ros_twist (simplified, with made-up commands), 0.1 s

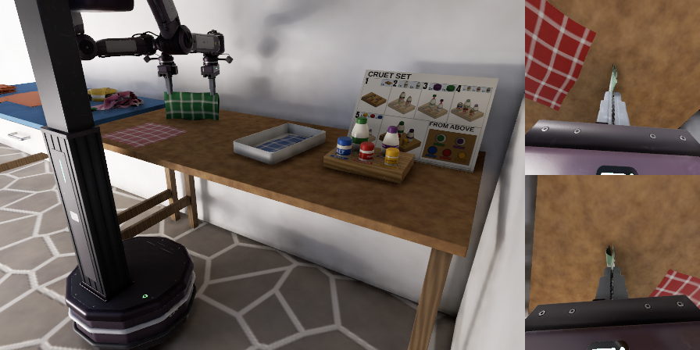R 521 -71 938, 0 0 -100, -90 -43 0, 2. L 432 113 939, 0 0 -100, 90 43 0, 2. Base. Camera -676 -1134 1232, 76 50 -41, 55 -83 -1

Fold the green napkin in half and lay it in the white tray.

right_twist: {linear: {x: 0.019, y: -0.003, z: -0.001}, angular: {x: 0.00, y: 0.00, z: 0.63}}
right_gripper: {position: 0.003}
left_twist: {linear: {x: -0.093, y: -0.074, z: 0.003}, angular: {x: -0.01, y: 0.00, z: 0.63}}
left_gripper: {position: 0.003}
cmd_vel: {linear: {x: 0.000, y: 0.000}, angular: {z: 0.00}}
